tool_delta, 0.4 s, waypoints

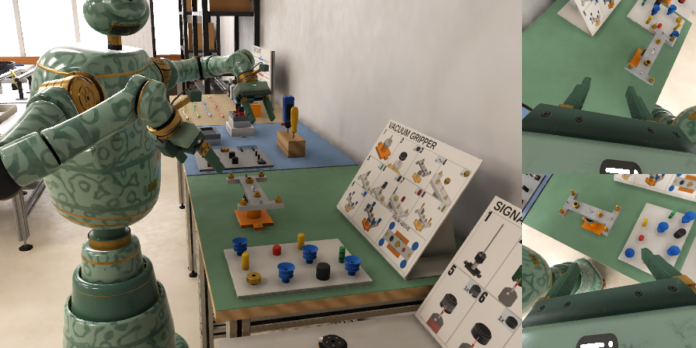R -135 315 1026, 42 76 50, 76 0 -65, 110. L 5 318 1517, 34 77 -54, -84 -1 -55, 64. Base. Camera 555, 0 32 95, 100 0 0

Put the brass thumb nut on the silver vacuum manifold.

R498501500500500500500 L501501501500500500500 B481453558
